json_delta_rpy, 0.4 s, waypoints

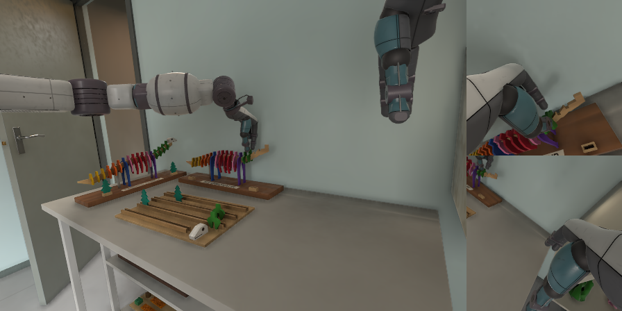R 518 -620 326, 0 0 -100, 100 0 0, 119, tips 21 -14 152, 30 130 154, 6 130 155. L 960 -155 190, 7 -1 -100, -100 0 -7, 9, tips 20 -37 153, 24 -76 155, 9 -56 80. Base. Camera 90 -601 338, 84 51 -18, 51 -86 -6

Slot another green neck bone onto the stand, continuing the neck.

{"right": {"position": {"x": -0.7, "y": 0.1, "z": 0.3}}, "left": {"position": {"x": -41.8, "y": -4.3, "z": 21.2}, "rotation": {"roll": 0.0, "pitch": 0.9, "yaw": -12.1}, "grip": 0.13, "thumb": {"thumb_x": 1.0, "thumb_y": 4.0, "thumb_z": 0.0}, "index": {"index_x": -1.4, "index_y": -6.3, "index_z": -0.8}, "middle": {"middle_x": 0.0, "middle_y": 1.7, "middle_z": 6.9}}}
